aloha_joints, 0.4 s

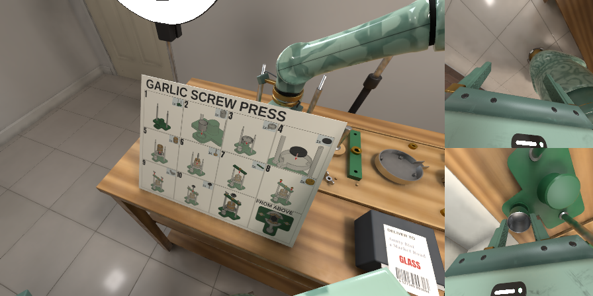R joints -55 142 42 98 126 -67 31, 518 -258 881, 1 0 -100, 56 -83 0, 45. L joints -35 32 7 125 56 -95 41, 192 363 656, 0 0 -100, 0 -100 0, 110. Torso joints 273. Base. Camera 167 -17 1302, 61 -14 -78, -23 -97 0
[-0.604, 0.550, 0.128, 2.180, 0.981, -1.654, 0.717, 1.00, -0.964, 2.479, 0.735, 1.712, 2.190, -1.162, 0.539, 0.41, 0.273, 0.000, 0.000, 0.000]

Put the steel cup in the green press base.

[-0.604, 0.550, 0.128, 2.180, 0.981, -1.655, 0.717, 1.00, -1.004, 2.485, 0.725, 1.701, 2.151, -1.120, 0.533, 0.32, 0.273, 0.000, 0.000, 0.000]
